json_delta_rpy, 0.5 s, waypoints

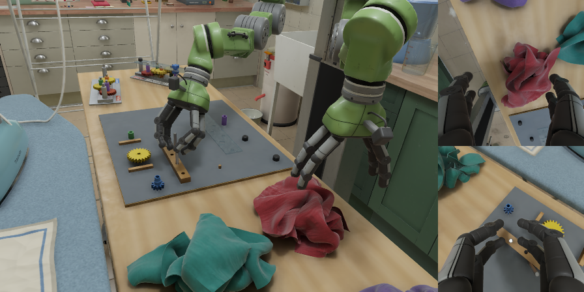R 600 257 77, 46 36 -81, 62 -78 0, 22, tips 18 -19 146, 18 19 147, -18 19 147, -18 -19 147. L 377 536 122, 0 0 -100, 95 -32 0, 126, tips 18 74 147, 18 -74 147, -18 -74 147, -18 74 147. Base. Camera 787 893 454, -37 -79 -49, -91 40 4

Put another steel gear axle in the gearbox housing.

{"right": {"position": {"x": -0.2, "y": 0.1, "z": 0.0}, "grip": 0.08, "thumb": {"thumb_x": 0.0, "thumb_y": 5.1, "thumb_z": 0.0}, "index": {"index_x": 0.0, "index_y": -7.8, "index_z": 0.1}, "middle": {"middle_x": 0.0, "middle_y": -6.3, "middle_z": 0.0}, "ring": {"ring_x": 0.0, "ring_y": 6.3, "ring_z": 0.0}}, "left": {"position": {"x": 0.0, "y": -0.1, "z": 0.0}, "rotation": {"roll": -0.4, "pitch": 0.0, "yaw": 0.0}}}
